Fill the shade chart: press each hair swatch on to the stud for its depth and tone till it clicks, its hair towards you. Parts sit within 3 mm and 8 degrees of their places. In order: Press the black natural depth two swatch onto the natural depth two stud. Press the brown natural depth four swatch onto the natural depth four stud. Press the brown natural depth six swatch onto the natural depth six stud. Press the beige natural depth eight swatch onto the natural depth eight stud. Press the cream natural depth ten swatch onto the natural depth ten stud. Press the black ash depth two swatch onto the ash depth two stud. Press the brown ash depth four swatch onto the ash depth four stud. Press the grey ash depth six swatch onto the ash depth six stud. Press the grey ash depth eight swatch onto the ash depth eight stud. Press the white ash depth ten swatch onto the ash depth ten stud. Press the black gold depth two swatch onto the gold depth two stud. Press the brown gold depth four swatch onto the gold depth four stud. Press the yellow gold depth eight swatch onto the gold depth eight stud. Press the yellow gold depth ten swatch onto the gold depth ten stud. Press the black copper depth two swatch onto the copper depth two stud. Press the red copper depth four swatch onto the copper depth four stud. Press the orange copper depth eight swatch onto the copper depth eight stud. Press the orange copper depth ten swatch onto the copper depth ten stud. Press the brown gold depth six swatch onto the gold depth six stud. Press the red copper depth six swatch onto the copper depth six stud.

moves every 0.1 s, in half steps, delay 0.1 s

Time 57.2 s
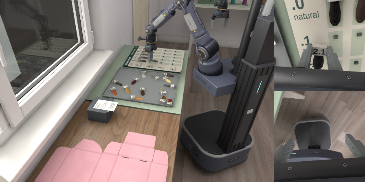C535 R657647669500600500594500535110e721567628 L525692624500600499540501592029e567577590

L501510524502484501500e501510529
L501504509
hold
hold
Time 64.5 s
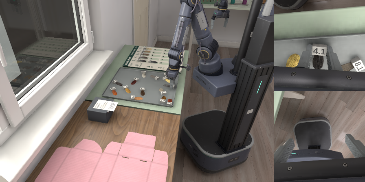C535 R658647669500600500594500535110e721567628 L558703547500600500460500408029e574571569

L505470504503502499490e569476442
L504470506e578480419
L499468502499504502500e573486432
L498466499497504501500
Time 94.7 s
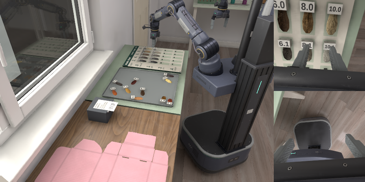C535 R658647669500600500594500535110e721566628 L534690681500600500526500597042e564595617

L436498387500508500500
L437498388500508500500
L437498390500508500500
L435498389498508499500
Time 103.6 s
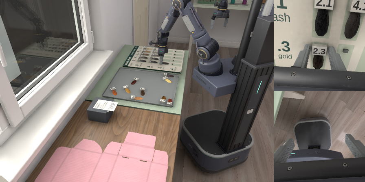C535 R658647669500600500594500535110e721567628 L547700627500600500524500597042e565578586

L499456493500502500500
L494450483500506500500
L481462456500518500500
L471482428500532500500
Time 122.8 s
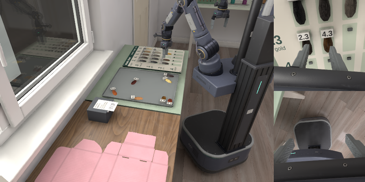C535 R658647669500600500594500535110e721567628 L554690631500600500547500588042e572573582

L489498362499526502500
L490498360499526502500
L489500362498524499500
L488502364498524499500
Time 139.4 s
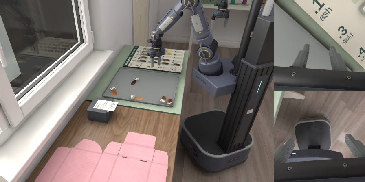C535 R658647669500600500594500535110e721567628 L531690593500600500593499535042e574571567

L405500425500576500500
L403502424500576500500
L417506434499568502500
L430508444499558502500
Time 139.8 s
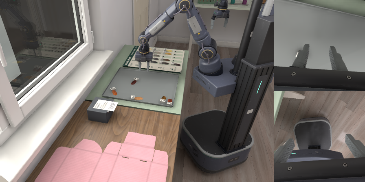C535 R657647669500600500594500535110e721567628 L510691577501600500598499480042e564577567

L457506463499538502500
L480502481499520502500
L492500493
hold
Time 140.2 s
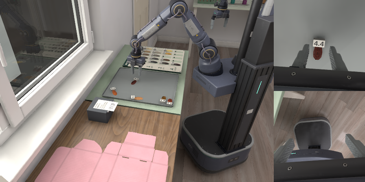C535 R657647669500600500594500535110e721567628 L499692568501600500587499451042e558582565

hold
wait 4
L504496500
hold
hold
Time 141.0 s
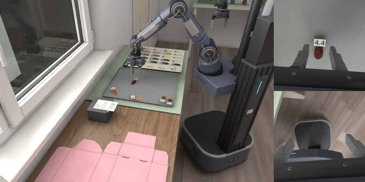C535 R657647669500600500594500535110e721567628 L499692568500600499587500451042e558582565

hold
L502514501
L502528501502500501500
L503536499
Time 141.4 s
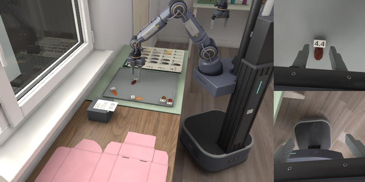C535 R658647669500600500594500535110e721567628 L499694569500600500587500451042e557582565

L503536499e481520492
L503532499e483518493
L503522499500500500480
L503510499
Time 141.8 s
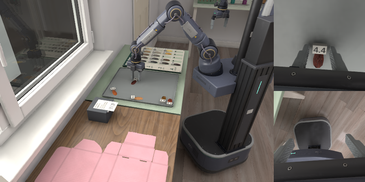C535 R657647669500600500594500535110e721567628 L499702568500600500587500451042e553586564

hold
hold
hold
hold
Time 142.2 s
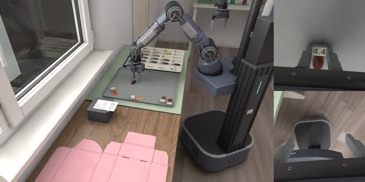C535 R657647669500600500594500535110e721567628 L499703568500600500587500451029e552587564

L500494500
L500482500
L502466501500500500490
L509448504500496500500
L517440511500490500500
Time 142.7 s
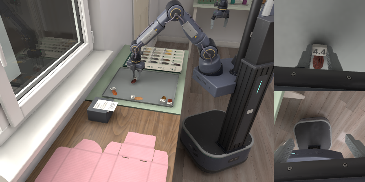C535 R657647669500600500594500535110e721567628 L499700569500600500587500451029e554585564

L537454530500476500500
L559478552500458500500
L582490574500442500500
L598496587500432500500
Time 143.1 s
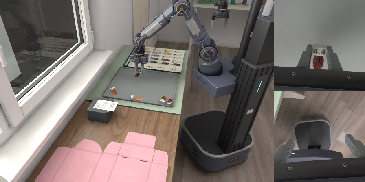C535 R657647669500600500594500535110e721567628 L506691575500600500595500468029e563578566

L606498595500426500500
L605498592501424498500
L603498592501424498500
L601498591501426498500
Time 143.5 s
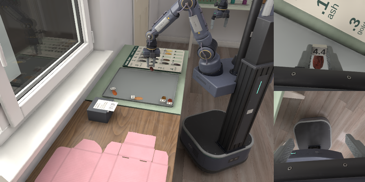C535 R658647669500600500594500535110e721567628 L527690595500600500598500520029e572572569

L599498590500428500500
L601498591500426500500
L598502587503428499500
L599506590503426499500
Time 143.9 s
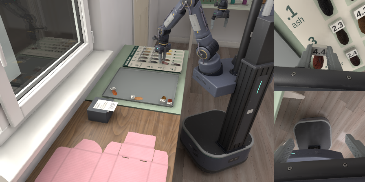C535 R658647669500600500594500535110e721567628 L549690615499600499574501567029e575571573

L589512579501434498500
L578522568501444498500
L552520547502460501500
L527512524502478501500
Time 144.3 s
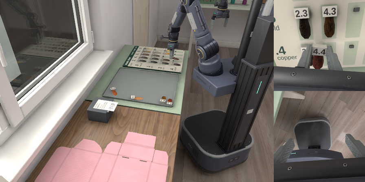C535 R658647669500600500594500535110e721567628 L568693632500600499534501594029e575572586

L511506511503490499500
L504502502501496498500
hold
hold
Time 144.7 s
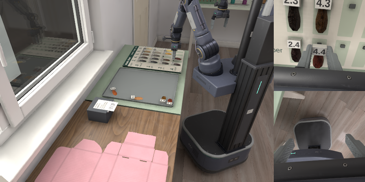C535 R658647669500600500594500535110e721567628 L572695636500600500524500597029e576573590

hold
hold
hold
L498500499
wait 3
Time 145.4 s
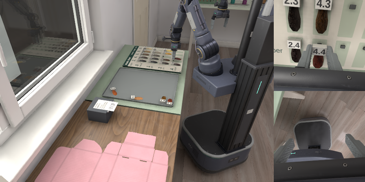C535 R658647669500600500594500535110e721567628 L571695636500600500524500597029e575573590

L501510498
L501522498
L501524498
L503518499
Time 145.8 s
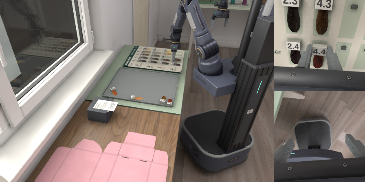C535 R658647669500600500594500535110e721567628 L571698636500600500524500597029e575574593

L501514498
L498514499
hold
hold
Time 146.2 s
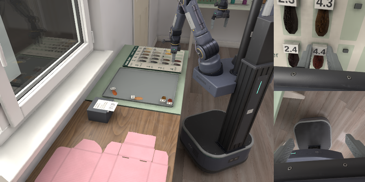C535 R658647669500600500594500535110e721567628 L572701636501600500524500597029e574575595

L498504499500502504515
L498500499500502504513
hold
L498498499
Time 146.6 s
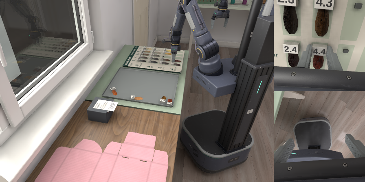C535 R658648669500600500594500535110e721567628 L572701636501600500524500597029e574575595

L501486498
L501470498
L496456494
L488450487500502500500
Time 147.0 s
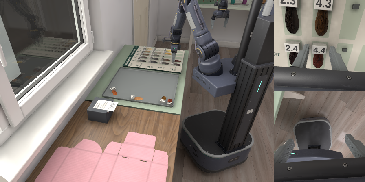C535 R658647669500600500594500535110e721567628 L571698636500600500525500597042e575574593

L469462470500508500500
L448480453500514500500
L428494434500518500500
L411498421500522500500
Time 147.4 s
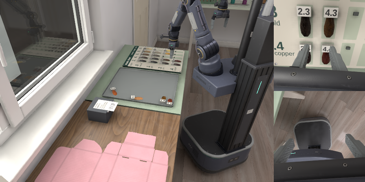C535 R658647669500600500594500535110e721567628 L565690630500600500530500595042e576571582

L405500416500524500500
L406498417500524500500
L405498414500526500500
L404498413499526502500
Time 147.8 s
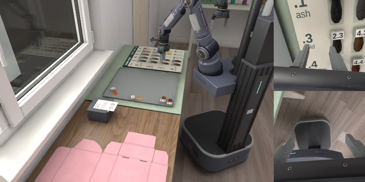C535 R658647669500600500594500535110e721567628 L545690613501600501546499589042e575571573

L407500415499524502500
L407500415499524502500
L406498417499524502500
L404498413497526501500
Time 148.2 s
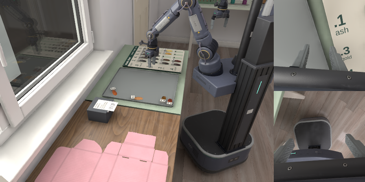C535 R658647669500600500594500535110e721567628 L524690594500600501561499579042e571573571

L405498414500526500500
L405498414500526500500e448534483
L408500417499524502500
L406500417499524502500
